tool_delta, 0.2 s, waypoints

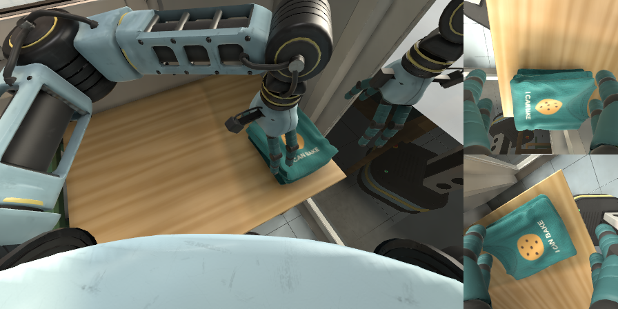R 307 329 276, -2 100 4, -4 4 -100, 112, tips 19 -66 131, 19 66 131, -19 66 131, -19 -66 131. L 72 336 214, 0 100 4, -47 -4 88, 112, tips 19 66 131, 19 -66 131, -19 -66 131, -19 66 131. Base. Camera 580, 0 88 47, 100 0 0

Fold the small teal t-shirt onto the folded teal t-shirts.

R503498482497501513500r500500500 L537524485503502500500t500500500i500500500m500501500r500500500 B500500500
